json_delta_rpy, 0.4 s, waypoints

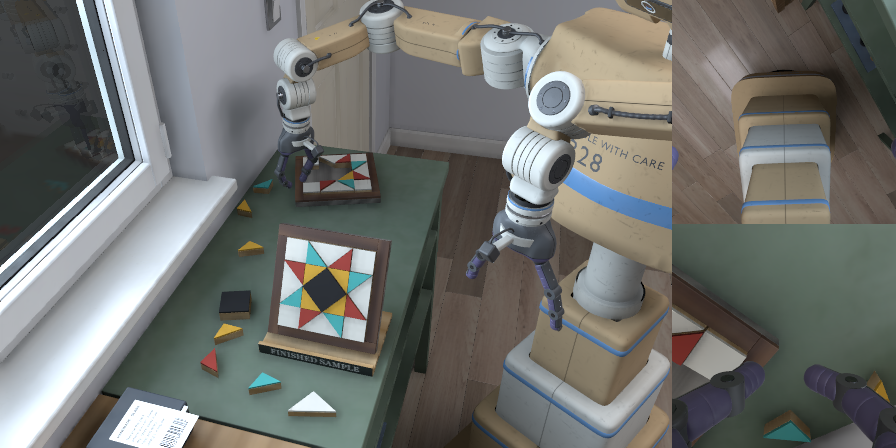R 236 -678 914, 0 -12 -99, 100 -5 0, 24, tips 0 -20 146, 0 20 147. L 348 -11 1073, 0 0 -100, 0 -100 0, 126, tips 0 75 146, 0 -74 147. Base. Camera 985 342 1730, -52 -61 -60, -75 66 -3

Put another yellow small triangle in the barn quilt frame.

{"right": {"position": {"x": 115.3, "y": 30.7, "z": -12.1}, "rotation": {"roll": -3.6, "pitch": 0.2, "yaw": 39.5}, "index": {"index_x": 0.0, "index_y": -0.3, "index_z": -0.7}}, "left": {"position": {"x": -0.2, "y": 0.2, "z": 0.0}, "rotation": {"roll": 0.0, "pitch": 0.1, "yaw": 0.0}}}
